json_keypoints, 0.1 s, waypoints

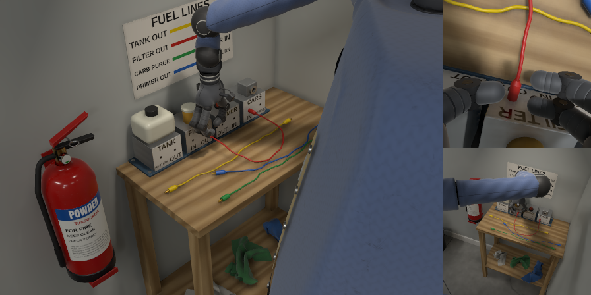R 622 -753 80, 2 -2 -100, 23 97 -1, 24, tips 0 -24 159, 15 23 160, -15 22 160. Base. Camera 64 424 919, 34 -75 -57, -92 -39 -4
{"arm": {"points": [620.6, -750.6, 200.0, 617.3, -774.1, 80.3, 627.5, -731.1, 79.7], "thumb": [0.0, -24.2, 158.9], "index": [15.2, 22.7, 160.2], "middle": [-15.2, 22.3, 160.0]}, "base": [0.0, 0.0, 0.000]}

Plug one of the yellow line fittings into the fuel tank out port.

{"arm": {"points": [616.6, -719.5, 222.7, 618.1, -742.9, 103.0, 616.6, -698.8, 102.5], "thumb": [0.0, -24.4, 158.4], "index": [15.2, 23.0, 160.4], "middle": [-15.2, 22.1, 160.1]}}
